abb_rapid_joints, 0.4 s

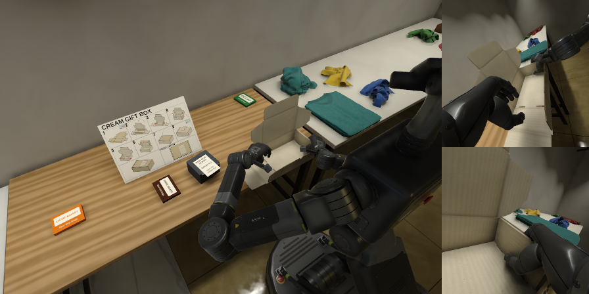R joints 8 24 -48 114 -49 -91 104, 427 -192 21, 59 -12 -80, 50 -72 48, 3, tips 24 30 123, 20 52 126, 4 43 123, -13 48 122, -27 49 109. L joints 42 60 -55 117 95 -38 -27, 394 116 124, 5 -38 -92, -43 83 -36, 36, tips 15 -21 124, 21 -72 125, 4 -73 126, -12 -73 122, -27 -75 109. Torso joints 296. Base. Camera -121 620 943, 61 -34 -72, -52 -85 -4
T_ROB_R: MoveAbsJ [8.1,23.9,-48.4,113.9,-48.7,-90.6,103.7], vmax, fine, tool0;
T_ROB_R: g_MoveTo 2.6;
T_ROB_R: Set_thumb [24.5,29.8,122.8];
T_ROB_R: Set_index [19.9,51.9,126.0];
T_ROB_R: Set_middle [4.4,42.9,123.2];
T_ROB_R: Set_ring [-12.7,47.6,121.9];
T_ROB_R: Set_little [-27.3,49.0,109.3];
T_ROB_L: MoveAbsJ [42.3,59.9,-54.8,116.9,94.5,-38.1,-26.7], vmax, fine, tool0;
T_ROB_L: g_MoveTo 35.9;
T_ROB_L: Set_thumb [14.8,-21.2,124.2];
T_ROB_L: Set_index [21.1,-71.5,124.9];
T_ROB_L: Set_middle [3.7,-72.6,125.7];
T_ROB_L: Set_ring [-12.3,-72.7,122.0];
T_ROB_L: Set_little [-27.3,-74.7,109.4];
Set_torso [295.8];
Set_base [0.0,0.0,0.0];

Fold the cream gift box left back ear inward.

T_ROB_R: MoveAbsJ [7.9,23.7,-49.2,111.9,-49.6,-90.2,104.6], vmax, fine, tool0;
T_ROB_R: g_MoveTo 0.0;
T_ROB_R: Set_thumb [16.4,35.4,121.9];
T_ROB_R: Set_index [19.9,41.5,122.9];
T_ROB_R: Set_ring [-12.7,47.2,121.7];
T_ROB_R: Set_little [-27.2,49.0,109.3];
T_ROB_L: MoveAbsJ [40.0,62.7,-55.1,114.4,87.1,-31.9,4.3], vmax, fine, tool0;
T_ROB_L: g_MoveTo 35.8;
T_ROB_L: Set_thumb [14.8,-21.4,124.2];
T_ROB_L: Set_index [21.1,-71.2,124.7];
T_ROB_L: Set_middle [3.7,-72.7,125.7];
T_ROB_L: Set_ring [-12.4,-72.7,122.0];
T_ROB_L: Set_little [-27.3,-74.5,109.4];
Set_base [0.0,0.1,0.0];
